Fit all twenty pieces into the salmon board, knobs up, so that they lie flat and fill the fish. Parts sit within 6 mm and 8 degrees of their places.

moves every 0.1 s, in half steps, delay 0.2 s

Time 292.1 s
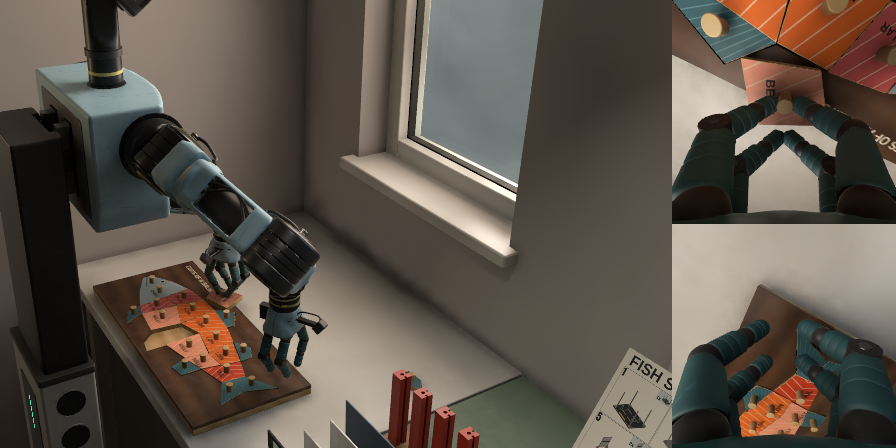C526 R484742583500600500453500412024t519480631i519520631m481519631r481481631e486647518 L447749665500600500413500549008t519513630i519489631m481494631r481506631e372694684

L498452498500502500500
L494452494500510500500
L492468486500522500500
L488486474500538500500
L484494462500554500500
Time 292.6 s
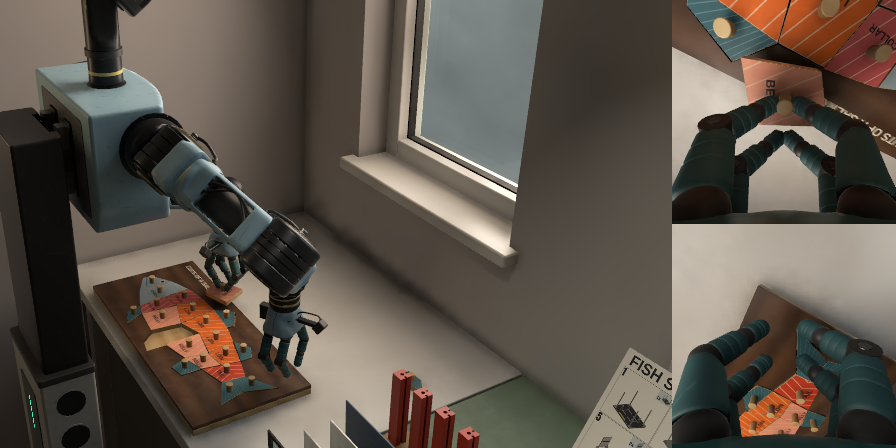C526 R484742583500600500453500412024t519480631i519520631m481519631r481481631e486647518 L447743664500600500414500551007t519513630i519489631m481494631r481506631e373694685

L479498450500568500500
L475500442500580500500
L471500436500586502500
L469498434500590500500
L467500432500590502500
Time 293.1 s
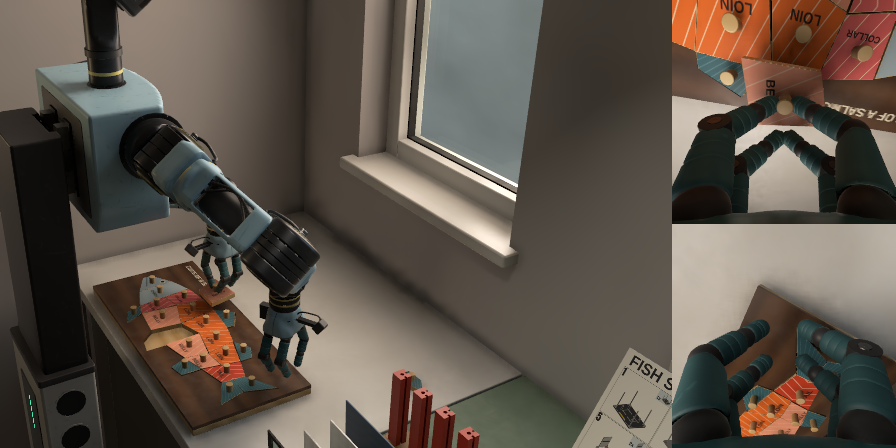C526 R484742583500600500453500412024t519480631i519520631m481519631r481481631e486647518 L443742656500600500441500581007t519513630i519489631m481494631r481506631e374693688

L465500432498590500500
L465500430498590500500
L463498430498590500500
L461498430500590500500
L459498432500590502500
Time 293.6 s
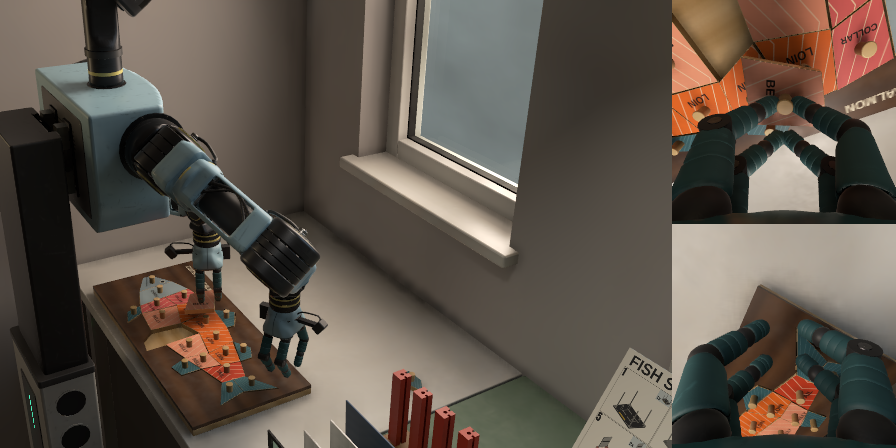C526 R484742583500600500453500412024t519480631i519520631m481519631r481481631e486647518 L438742642500600500499500600007t519513630i519489631m481494631r481506631e378692690

L457500433500590502500
L455500435498590502500
L457500441498582500500
L461500448498572500500
L468500460500556500500
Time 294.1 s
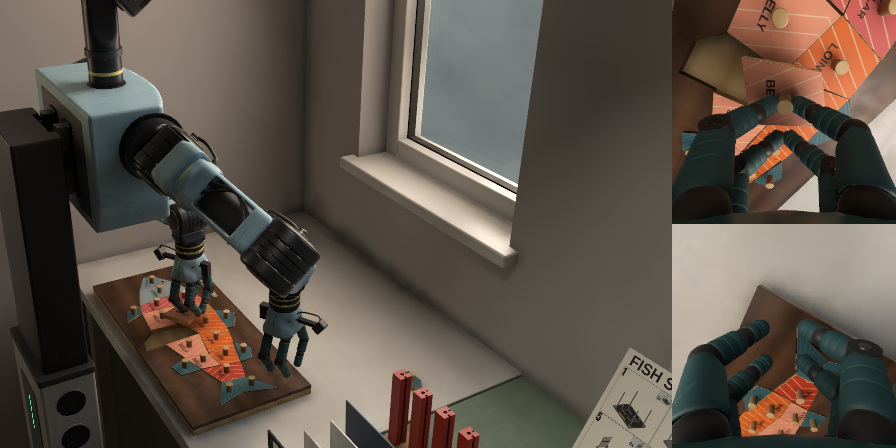C526 R484742583500600500453500412024t519480631i519520631m481519631r481481631e486647518 L430742629500600501557500582007t519513630i519489631m481494631r481506631e384691689

L476506470500542500500
L484520482500526500500
L490534490498516500500e496504492
L494532496
hold
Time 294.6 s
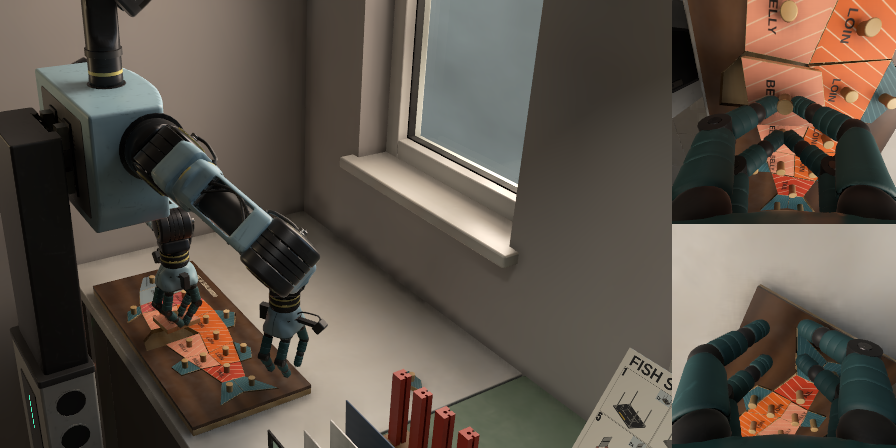C526 R484742583500600500453500412024t519480631i519520631m481519631r481481631e486647518 L425743622500600500581499559007t519513630i519489631m481494631r481506631e387691688

hold
L498502500500500500500
hold
hold
L496498500500494500500
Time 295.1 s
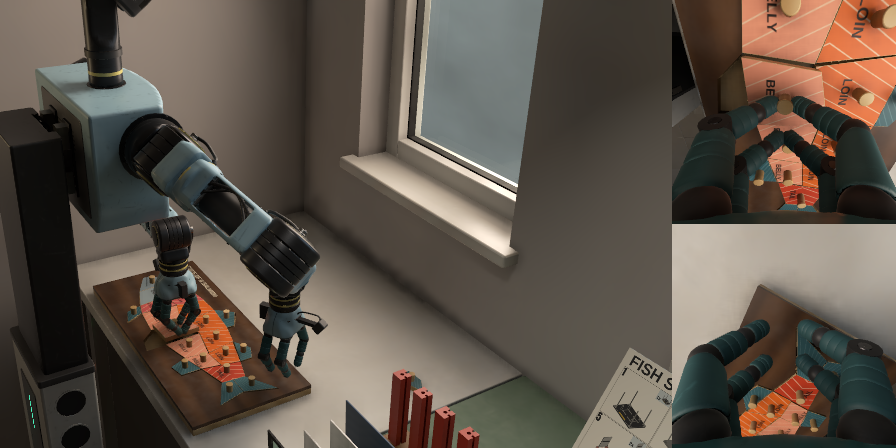C526 R484742583500600500453500412024t519480631i519520631m481519631r481481631e486647518 L425747621500600500582500557007t519513630i519489631m481494631r481506631e386692688

L496498500500490500500
L496504500
L496510500
L496516500
L496520500
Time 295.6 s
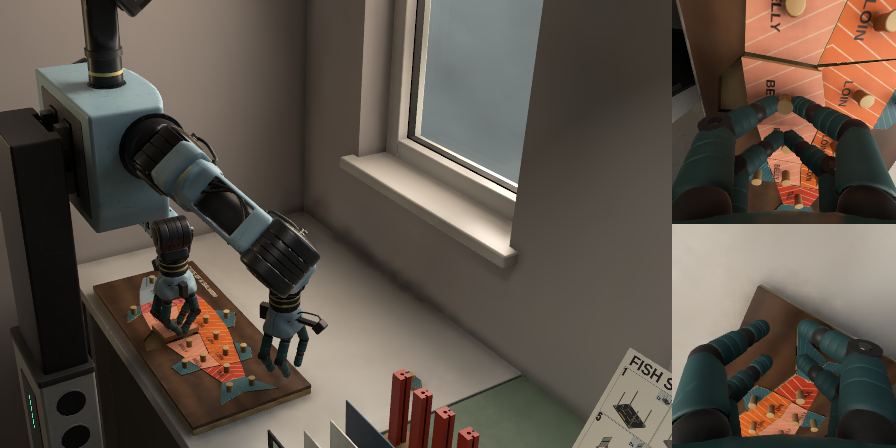C526 R484742583500600500453500412024t519480631i519520631m481519631r481481631e486647518 L425747621500600500580500560007t519513630i519489631m481494631r481506631e386692687

L498520502
L498516502500502500500
hold
hold
L498502500
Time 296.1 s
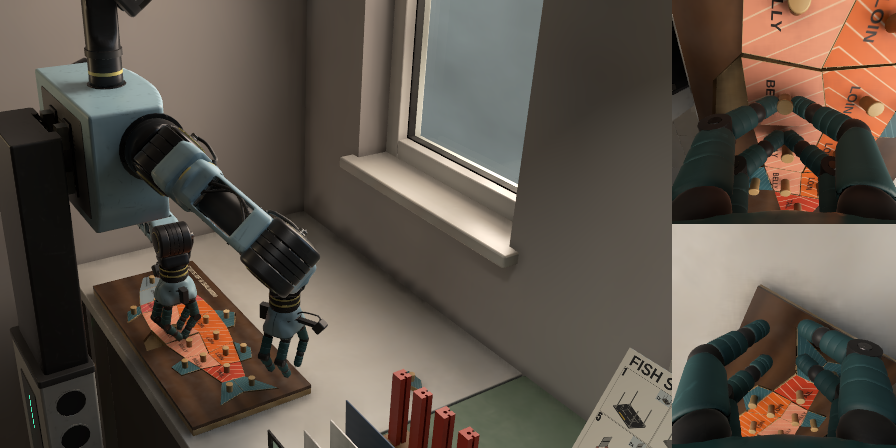C526 R484742583500600500453500412024t519480631i519520631m481519631r481481631e486647518 L425751621500600500580500560007t519513630i519489631m481494631r481506631e385692687

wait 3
Lt500496499i500506498m500506497r500494497
Lt500499500i500499500m500501500r500501500
Lt500502500i500498500m500498500r500502500
Lt500504500i500496500m500496500r500504500
Lt500509500i500493500m500488500r500512500
Li500493500m500488500r500512500
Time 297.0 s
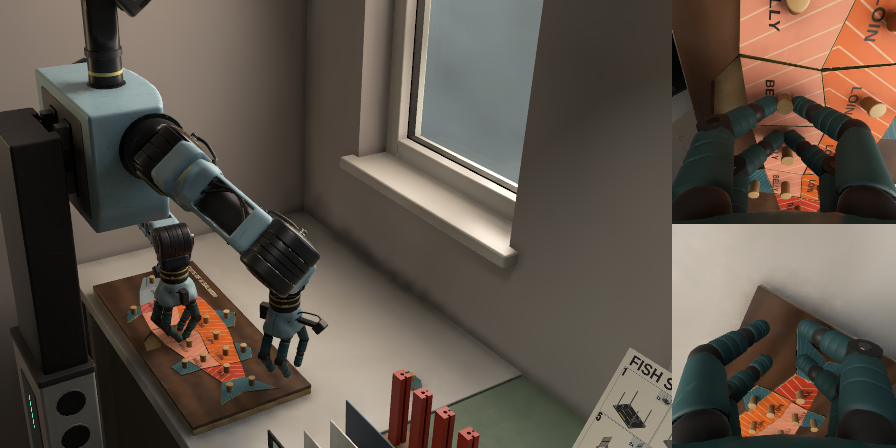C526 R484742583500600500453500412024t519480631i519520631m481519631r481481631e486647518 L425751621500600500580500560011t519514631i519487631m481493631r481507631e385692687

Lt500503500i500494500m500490500r500512500
Lm500493500r500509500
L498484502i500499500m500497500r500507500
L498458500m500499500
L498448500r500499500
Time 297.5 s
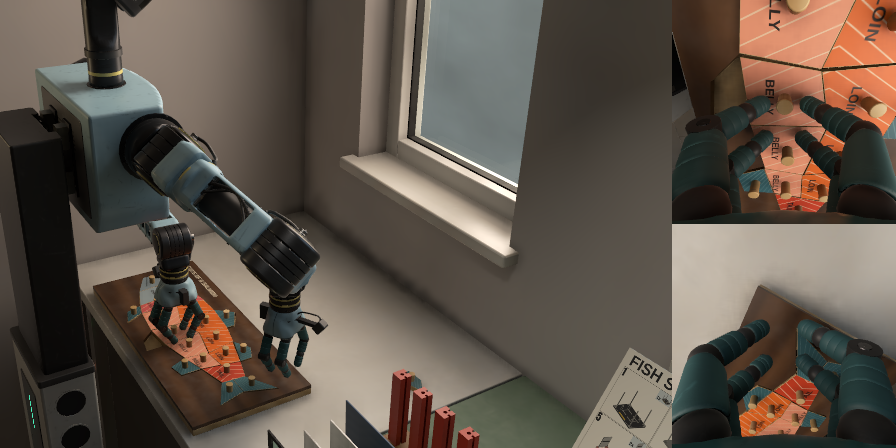C526 R484742583500600500453500412024t519480631i519520631m481519631r481481631e486647518 L425751621500600500580500560024t519520631i519480631m481481631r481521631e385692687

L498458500r500497500
Lr500496500
hold
hold
hold
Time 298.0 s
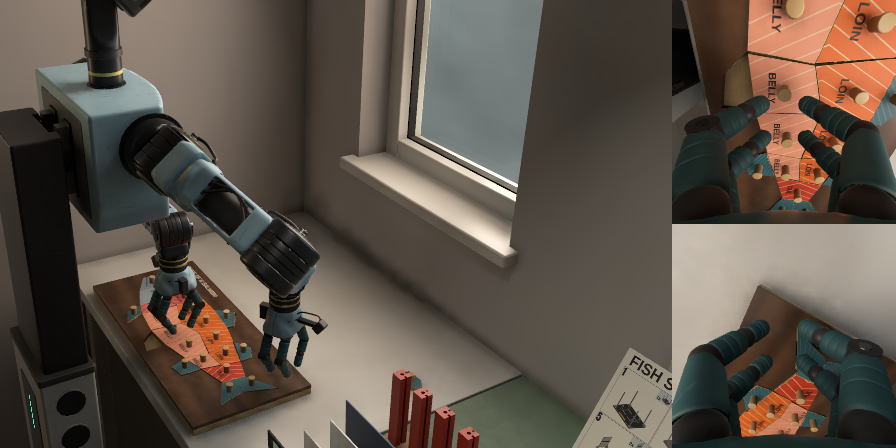C526 R484742583500600500453500412024t519480631i519520631m481519631r481481631e486647518 L425744621500600500580500560024t519520631i519480631m481480631r481521631e386692688

hold
Le476510484
Le454518469
Le435522455
Le431522449
Le443516455
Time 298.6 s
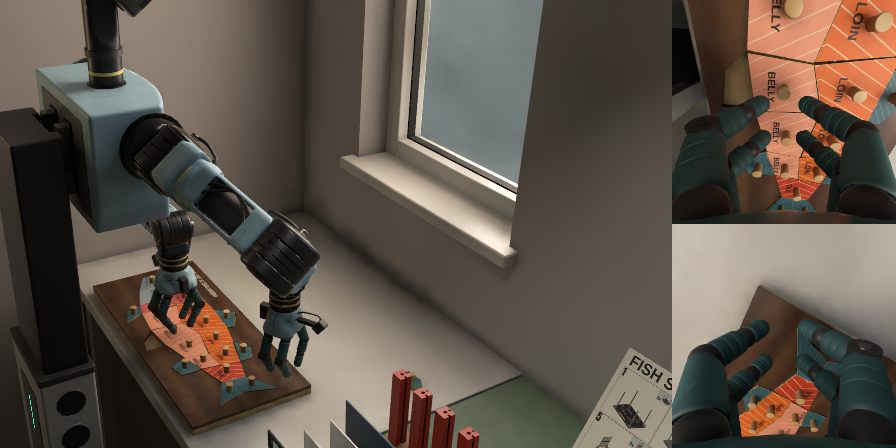C526 R484742583500600500453500412024t519480631i519520631m481519631r481481631e486647518 L425744621500600500580501560024t519520631i519480631m481480631r481520631e381694684

hold
hold
hold
hold
hold
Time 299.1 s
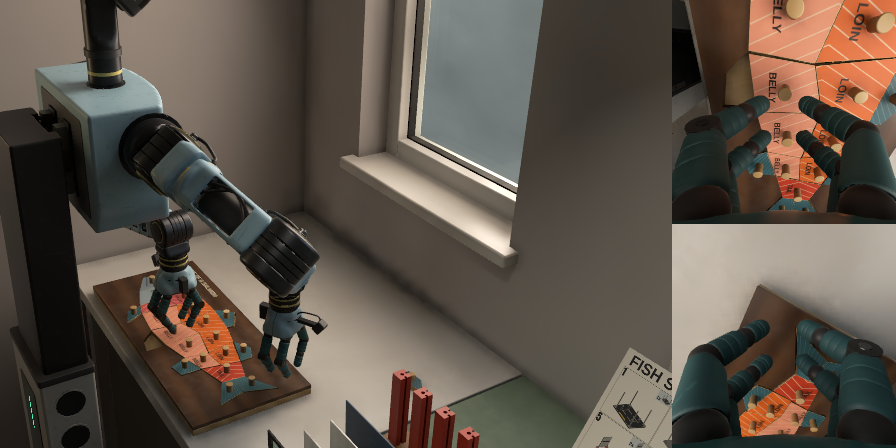C526 R484742583500600500453500412024t519480631i519520631m481519631r481481631e486647518 L425744621499600500580501560024t519520631i519480631m481480631r481520631e374696678

hold
R518506506500506500500 L502492520500490498500
R542512511500514500500 L509486544500476498500
R578512521500526500500 L519486578500458498500
R608508529500536500500 L525490606500444500500
R636502534500544498500 L534496632500430500500
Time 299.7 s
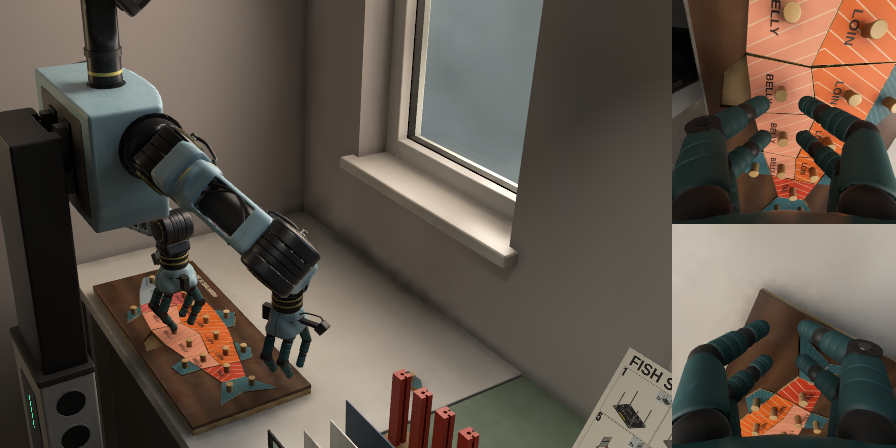C526 R488743584499600500450499414024t519480631i519520631m481519631r481481631e487648520 L426743625500600500576500565024t519520631i519480631m481480631r481520631e372695681

R656500538500550498500 L536498648500420500500
R666498540500554498500 L538500660502414500500e462482538
R668496540500556498500 L536500666502412500500e466484532
R660496538500552498500 L534500668502410500500
R648498534500548498500 L534498668502410500500
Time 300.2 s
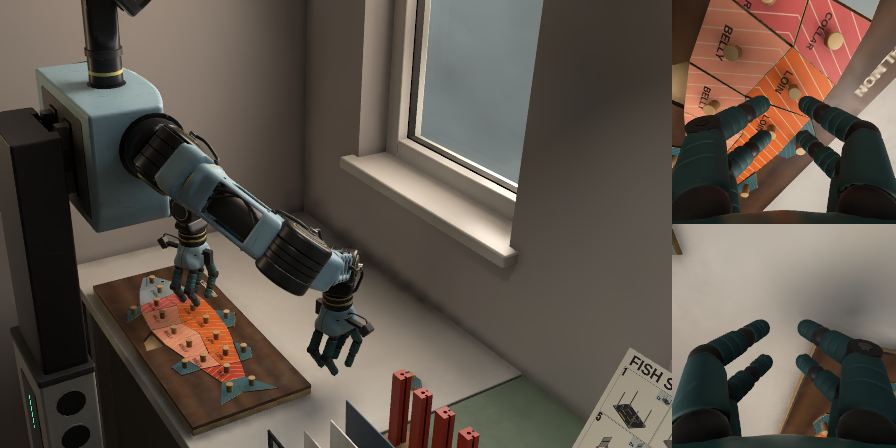C526 R516745591499600499426499433024t519480631i519520631m481519631r481481631e493653530 L433742651500600499536501593024t519520631i519480631m481480631r481520631e365692689

R624506528500540496500 L532498668502410500500
R600514523500532496500 L530498668502412500500
R570518517500524496500 L528500666502412498500
R544518509500516496500 L526498666502412498500
R524512506 L524498664502410498500
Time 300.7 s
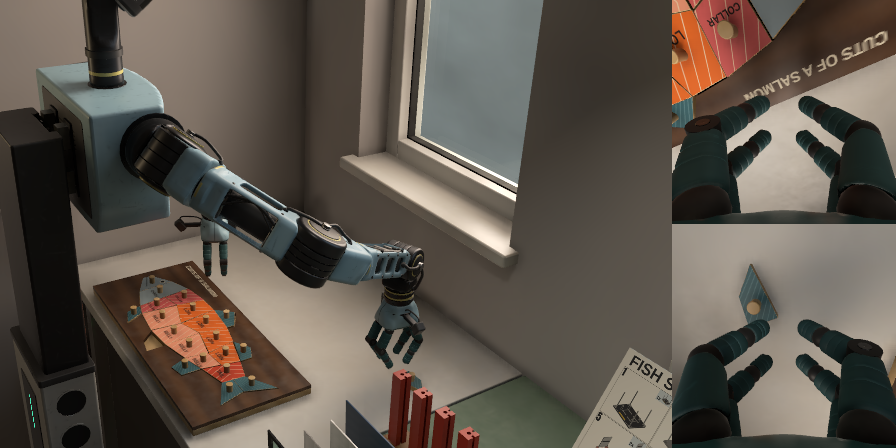C526 R543746597499600500409499458024t519480631i519520631m481519631r481481631e497659546 L439742684499600499476501597024t519520631i519480631m481480631r481520631e364690694

R510506502 L524498662502410500500
R502502500500502498500 L520498652502416500500
L518498638502424500500
L515498614502436500500
L511498590502448500500e544494507
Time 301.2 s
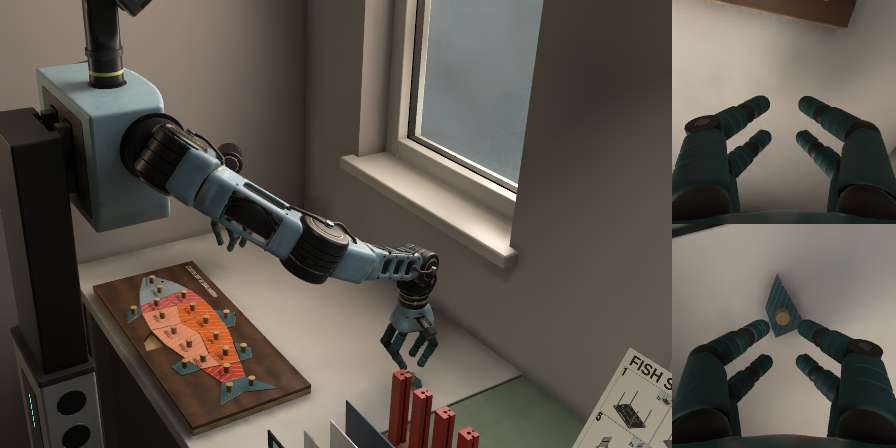C526 R547748598500600500407500463024t519480631i519520631m481519631r481481631e498660550 L444742716500600499425500567024t519520631i519480631m481480631r481520631e371688698

L509500564502462500500
L505500542502476498500
L502500522502486498500
hold
hold
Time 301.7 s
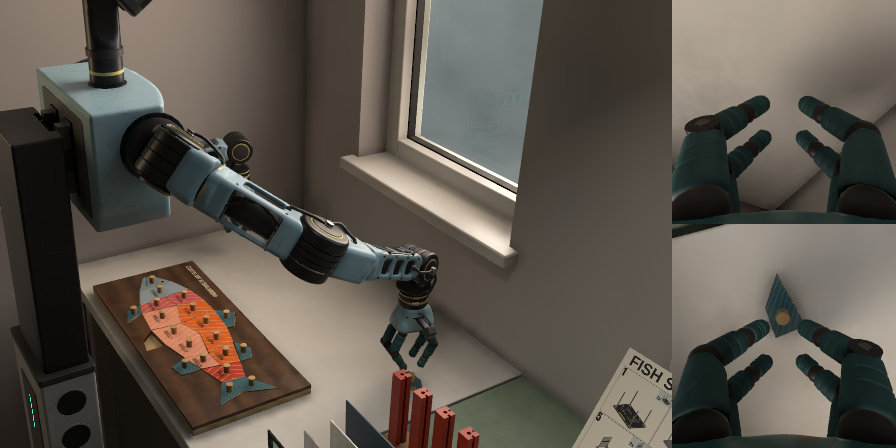C526 R547748598500600500407500463024t519480631i519520631m481519631r481481631e498660549 L446742732500600499409500541024t519520631i519480631m481480631r481520631e377687699

hold
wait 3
R500498500 L498498498
hold
hold
hold
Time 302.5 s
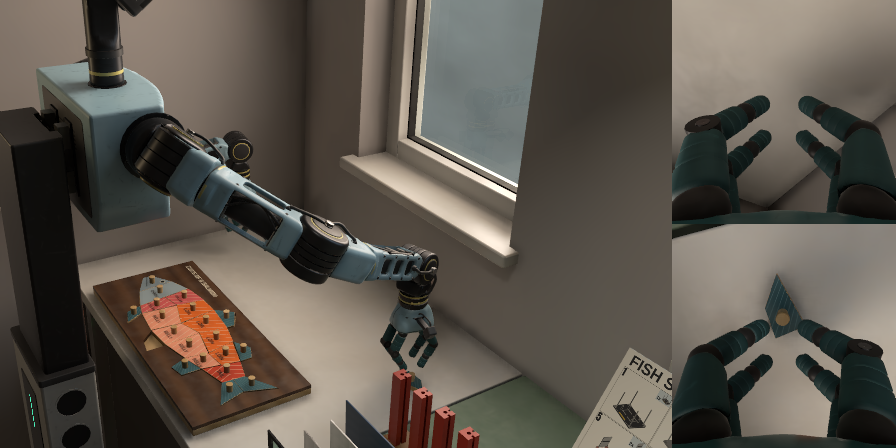C526 R547748598500600500407500463024t519480631i519520631m481519631r481481631e498660550 L447742732501600500408501539024t519520631i519480631m481480631r481520631e377687699

R498498498
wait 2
R498514500
R498528500
R498538500
R498534500t500504500i500496500m500496500r500504500
R498524500
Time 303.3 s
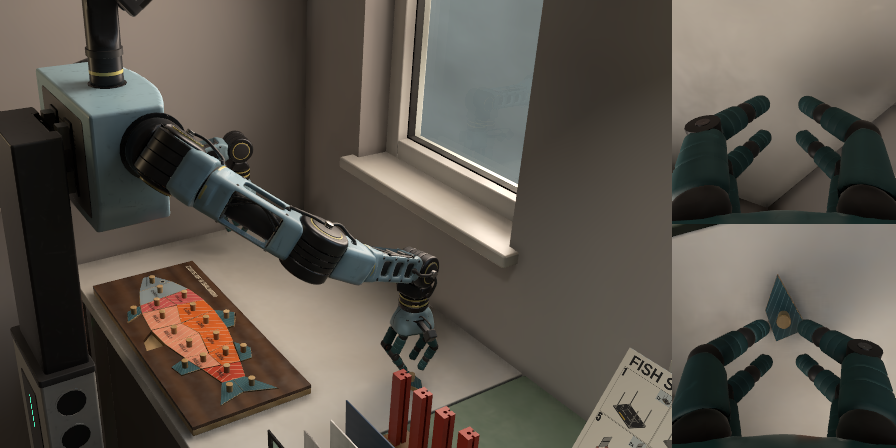C526 R547751598500600500407500463024t519480631i519520631m481519631r481481631e497662552 L447742732501600500408500539024t519520631i519480631m481480631r481520631e377687699

Rt500504500i500496500
Rt500504500i500496500m500496500r500504500
Rt500504500i500496500m500496500r500504500
Rt500504500i500496500m500496500
Rt500505500i500496500m500496500r500504500
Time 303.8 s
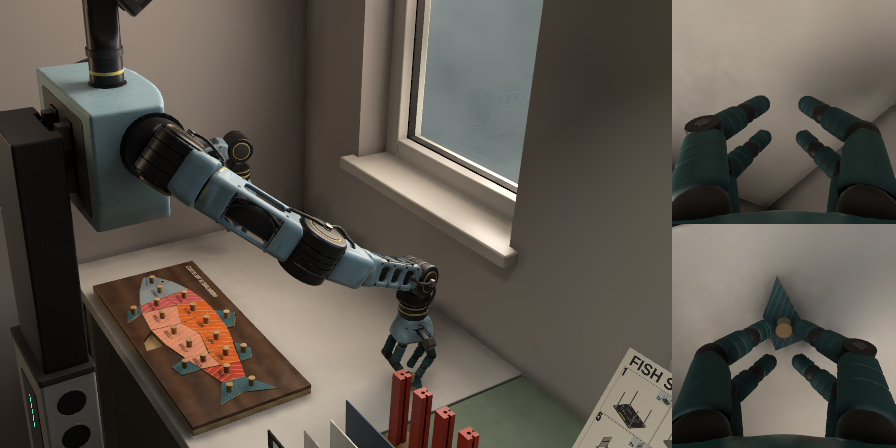C526 R547755598500600500407500463012t519486631i519514631m481514631r481486631e497663554 L447742732501600500408501539024t519520631i519480631m481480631r481520631e377687699

Rt500499500i500501500m500496500r500504500
Rm500496501
Rm500496501r500504501
Rm500496501r500504501
Rm500495500r500504500
